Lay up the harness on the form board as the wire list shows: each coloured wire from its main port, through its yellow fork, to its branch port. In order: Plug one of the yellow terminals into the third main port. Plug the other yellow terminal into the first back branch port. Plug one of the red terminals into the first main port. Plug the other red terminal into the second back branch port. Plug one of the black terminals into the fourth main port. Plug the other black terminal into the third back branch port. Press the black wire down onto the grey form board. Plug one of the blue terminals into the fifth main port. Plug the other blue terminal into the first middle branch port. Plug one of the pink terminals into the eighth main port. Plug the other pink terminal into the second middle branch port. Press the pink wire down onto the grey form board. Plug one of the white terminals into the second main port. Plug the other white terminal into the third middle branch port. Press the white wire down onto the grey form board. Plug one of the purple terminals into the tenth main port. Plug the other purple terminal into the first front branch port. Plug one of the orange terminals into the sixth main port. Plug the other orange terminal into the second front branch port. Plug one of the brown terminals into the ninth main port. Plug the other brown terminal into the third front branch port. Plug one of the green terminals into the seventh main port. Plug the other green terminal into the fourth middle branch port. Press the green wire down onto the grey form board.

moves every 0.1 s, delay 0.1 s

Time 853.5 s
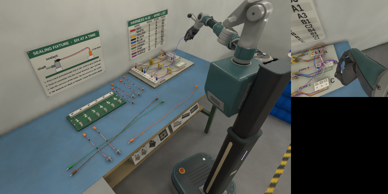C541 R588659608457583465493536593000t520536606i520556608m507545562r490544556l477542551e637616523

R502504495505505503500t501514493i501487492
R499504496504505503500t501510495i500490494
R499505497506507505500
R502507495510512509500
R501508488513514512500t501511494
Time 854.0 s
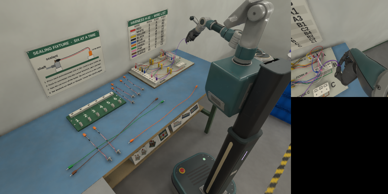C541 R589663608448583480503525597000t520536606i518556608m507545562r490544556l477542551e656623521

R494509473514513512500t501513492i502488492
R484511458513509511500t501511494i502490494
R477513445511505510500
R475515440509502508500t501510495
R475520442508501506500t501513493i502488493
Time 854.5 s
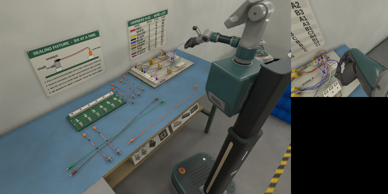C541 R581669589434574507515504599000t519536606i519556608m507545562r490544556l477542551e677630513

R476525449507500505500t501515491i503486491e507520492
R480529464t502517489i503484489
R485530477502500502500t501513493i501487492
R490529486t501510494i501490494
R492526490
